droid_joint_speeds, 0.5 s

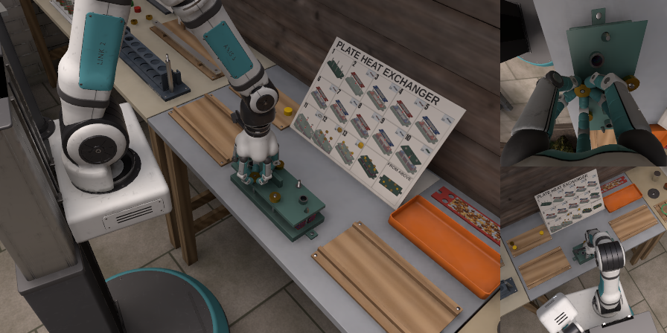R joints 4 11 139 0 29 44, 400 -26 89, 0 0 -100, 67 -74 0, 21, tips 0 -20 146, 16 -6 146, 10 14 146, -10 15 147, -19 -6 146. Torso joints 667. Base. Camera 50 -701 886, 31 63 -71, 90 -43 2

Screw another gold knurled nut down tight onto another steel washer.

[0.00, 0.00, 0.00, 0.01, 0.00, 1.18, 0.96, 0.000, 0.007, -0.005, -0.010, 0.000, -0.006, -0.007, -0.004, -0.005, 0.009, -0.012, -0.011, 0.014, 0.004, -0.011, 0.000, 0.000, 0.000, 0.000]
